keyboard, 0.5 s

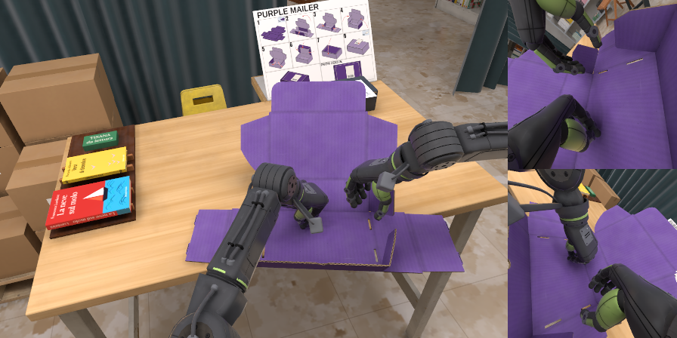R 201 573 536, 4 100 -6, -64 7 77, 40, tips 15 19 124, 21 75 125, 4 75 125, -13 75 121, -28 77 109. L 79 647 567, -13 98 14, -82 -3 -57, 0, tips 8 -43 122, 20 -37 120, 5 -51 124, -12 -47 120, -28 -52 108. Base. Camera 1461, -4 64 76, 100 6 0

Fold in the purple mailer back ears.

R> a4 f71 w18 e2 L> d1
